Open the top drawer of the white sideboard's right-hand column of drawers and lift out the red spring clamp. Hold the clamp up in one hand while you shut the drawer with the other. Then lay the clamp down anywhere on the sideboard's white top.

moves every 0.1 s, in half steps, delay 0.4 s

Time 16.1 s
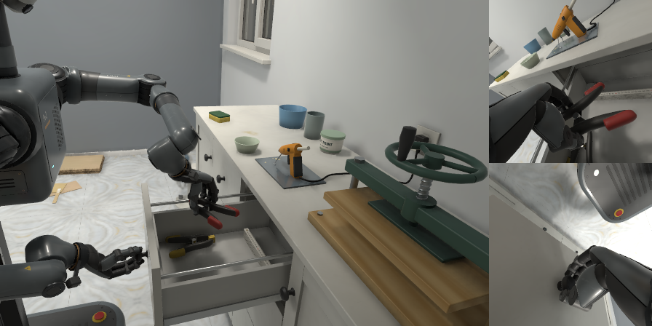C524 R436651429585493552489594531025t517524624i525567625m506564625r486558621e346594336 L476627463511599497444504417049t517487624i527421625m506422625r485425621e425558524

L471452591500508500500
L478460586500508502500
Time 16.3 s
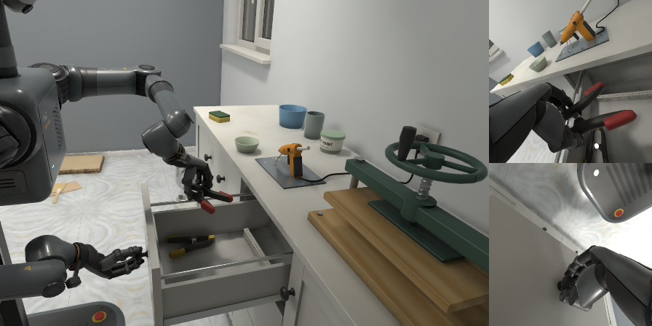C524 R436651429585493552489594531025t517524624i525567625m506564625r486558621e346594336 L470618473510599497440504420049t517487624i527421625m506422625r485425621e414550537

L484468574500506502500
L490478555
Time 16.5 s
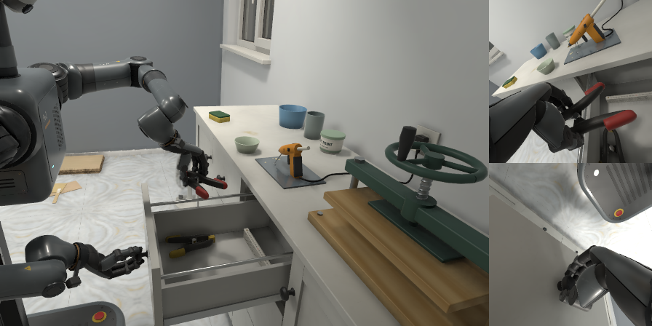C524 R436650429585493552489594531025t517524624i525567625m506564625r486558621e346594336 L466612482510599497438504422049t517487624i527421625m506422625r485425621e404545544

L495486538500502500500
L495492520
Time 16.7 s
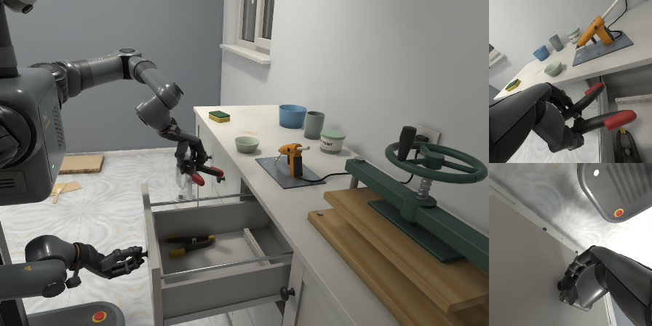C524 R436650429585493552489594531025t517524624i525567625m506564625r486558621e346594336 L464608490510599496436504423049t517487624i527421625m506422625r485425621e398543548

hold
hold
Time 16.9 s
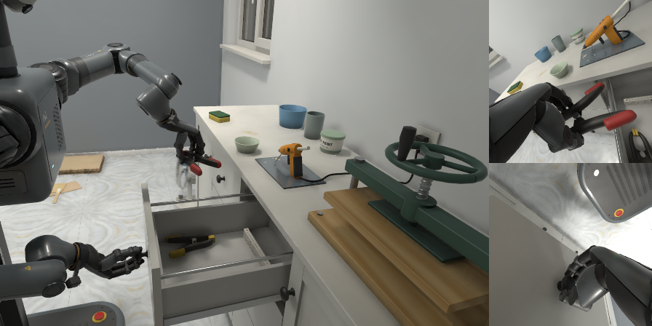C524 R436650429585493552489594531025t517524624i525567625m506564625r486558621e346594336 L462604500509599496434503425049t517487624i527421625m506422625r485425621e385539553

hold
hold
